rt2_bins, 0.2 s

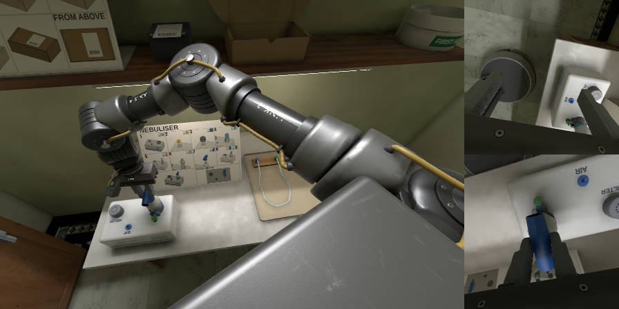R 502 56 211, -10 4 -99, 42 91 -1, 24. L 418 354 322, 0 -1 -100, 91 -42 0, 100. Base. Head -31 50. Camera 116 -39 749, 55 -33 -77, -51 -86 0

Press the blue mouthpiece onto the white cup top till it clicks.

0 128 128 128 128 128 128 164 128 128 128 128 128 128 99 128 128 128 128 128
